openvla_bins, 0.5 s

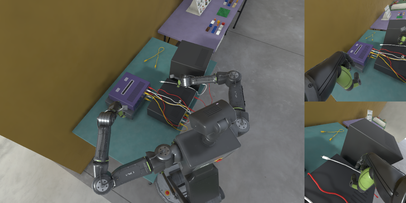R 210 -144 1464, -20 42 88, 31 -83 47, 11, tips 17 29 106, 17 66 108, 7 43 74, -10 40 66, -22 39 59. L -169 59 1097, 40 34 85, 36 80 -48, 11, tips 18 -29 106, 17 -65 107, 6 -43 74, -10 -40 66, -21 -39 60. Base. Camera 1391, 0 -51 -86

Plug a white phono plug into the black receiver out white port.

60 106 180 122 130 127 29 128 128 128 128 128 128 128 128 128 128 128 128 128 128 128 128 128 128 128 128 128 28 128 128 128 128 128 128 128 128 128 128 128 128 128 128 128 128 128 128
